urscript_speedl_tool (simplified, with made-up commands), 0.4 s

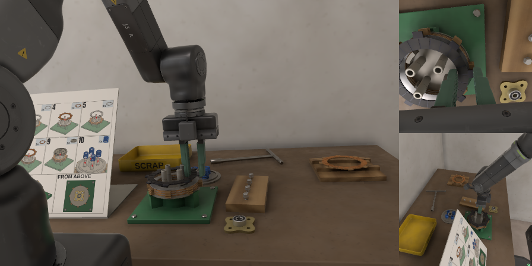R -28 226 669, 0 100 0, 99 0 -16, 21. Base. Camera 1128, -2 21 98, 100 8 0

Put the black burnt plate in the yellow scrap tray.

speedl(in_tool([0.042, -0.008, -0.140, 0.02, 0.00, -0.04]), a=5)
rq_move(220)
set_base([0.000, 0.000, 0.000])
